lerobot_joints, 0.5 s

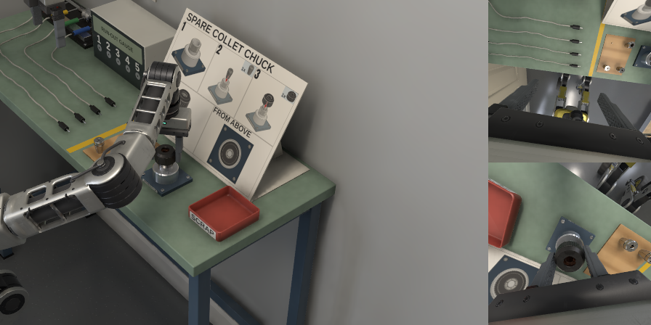R joints 122 35 -104 79 -66 100 -4, 489 -199 75, 0 0 -100, -73 68 0, 49. L joints 160 14 -132 66 -25 109 -144, 382 128 267, 0 0 -100, 0 -100 0, 110. Torso joints 221. Base. Camera -258 -1436 1221, 48 61 -63, 81 -59 5
{"right_j1.pos": 121.9, "right_j2.pos": 34.8, "right_j3.pos": -103.9, "right_j4.pos": 78.5, "right_j5.pos": -65.6, "right_j6.pos": 100.0, "right_j7.pos": -4.5, "right_grip.pos": 45, "left_j1.pos": 160.1, "left_j2.pos": 14.0, "left_j3.pos": -131.7, "left_j4.pos": 65.7, "left_j5.pos": -25.4, "left_j6.pos": 108.8, "left_j7.pos": -143.7, "left_grip.pos": 100, "t1.pos": 220.6, "forward.pos": 0.0, "left.pos": 0.0, "turn_left.pos": 0.0}

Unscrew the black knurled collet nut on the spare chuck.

{"right_j1.pos": 117.5, "right_j2.pos": 35.2, "right_j3.pos": -97.1, "right_j4.pos": 78.2, "right_j5.pos": -69.7, "right_j6.pos": 103.3, "right_j7.pos": -67.7, "right_grip.pos": 36, "left_j1.pos": 160.1, "left_j2.pos": 14.1, "left_j3.pos": -131.7, "left_j4.pos": 65.9, "left_j5.pos": -25.5, "left_j6.pos": 108.7, "left_j7.pos": -143.7, "left_grip.pos": 100, "t1.pos": 221.2, "forward.pos": -0.1, "left.pos": 0.0, "turn_left.pos": 0.0}
